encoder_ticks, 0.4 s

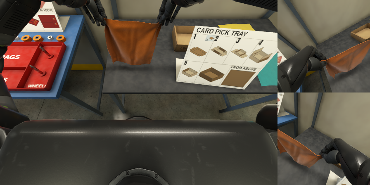R joints 109 45 -94 115 70 -65 77, 491 -92 303, 6 26 -96, 99 7 8, 0, tips 15 53 121, 23 53 127, 4 50 126, -13 47 122, -27 49 109. L joints 80 49 -58 116 64 -81 62, 490 147 302, 7 -26 -96, -99 7 -9, 0, tips 17 -48 123, 23 -55 127, 5 -50 126, -13 -47 122, -28 -49 110. Torso joints 325. Base. Head 0 66. Camera 61 0 572, 39 0 -92, 0 -100 0
3291,2559,976,3351,2844,1313,2927,0,15,53,121,23,53,127,4,50,126,-13,47,122,-27,49,109,2956,2610,1389,3368,2775,1131,2750,0,17,-48,123,23,-55,127,5,-50,126,-13,-47,122,-28,-49,110,325,0,0,2048,2049,2799

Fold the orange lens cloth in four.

3290,2560,977,3351,2844,1314,2927,0,21,82,101,18,25,112,5,36,118,-13,47,122,-27,50,109,2956,2610,1389,3368,2775,1131,2749,0,21,-85,100,18,-26,113,6,-37,118,-13,-47,122,-28,-50,109,325,0,0,2048,2049,2799
